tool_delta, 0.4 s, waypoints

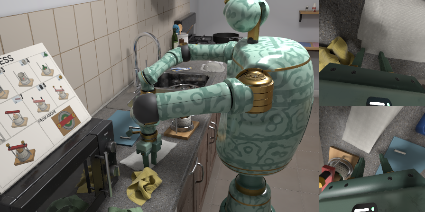R -66 615 1283, 0 100 0, -97 0 -23, 43. L -63 709 1061, -1 100 0, 56 1 83, 41. Base. Camera 726, -1 39 92, 100 4 0

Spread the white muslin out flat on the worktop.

R500500500 L500500505500500500497 B500500500
